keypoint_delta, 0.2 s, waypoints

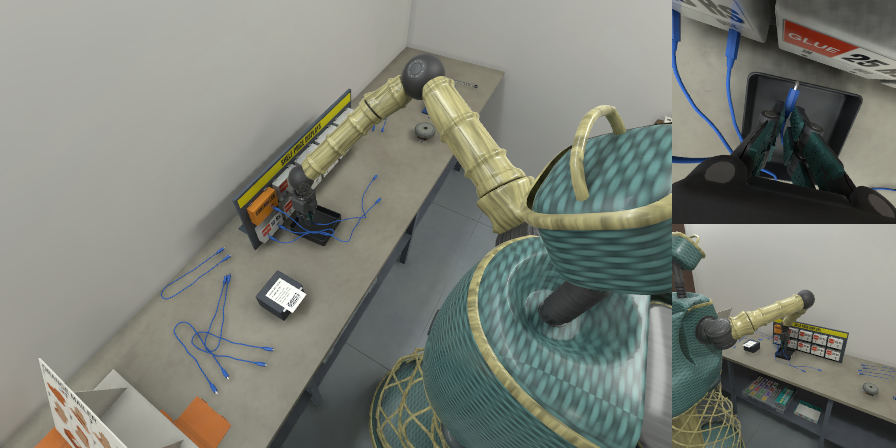R -157 1047 802, -3 100 3, 54 -1 84, 11. Base. Camera 1912, -3 81 59, 100 4 0

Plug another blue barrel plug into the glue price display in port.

R499503500502501505496501496 B500500500
